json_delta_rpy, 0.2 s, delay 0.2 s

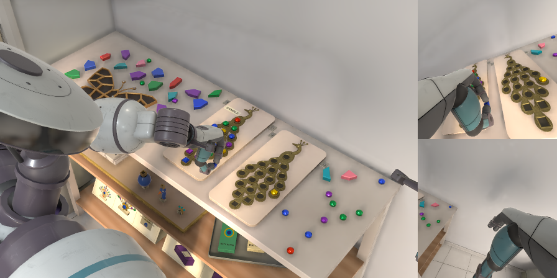R 719 -381 264, 0 0 -100, 100 0 0, 119, tips 21 -14 152, 30 130 154, 6 130 155. L 621 207 48, 5 -12 -99, -92 -39 0, 1, tips 24 -41 134, 27 -71 136, 9 -55 80. Base. Camera 2 -543 1083, 45 56 -69, 77 -64 -1

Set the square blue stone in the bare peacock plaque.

{"left": {"position": {"x": -9.5, "y": -35.5, "z": -4.9}, "rotation": {"roll": -0.3, "pitch": 0.0, "yaw": -3.6}, "grip": 0.00, "index": {"index_x": 0.5, "index_y": 1.0, "index_z": -0.8}, "middle": {"middle_x": 0.0, "middle_y": -1.0, "middle_z": -1.2}}}
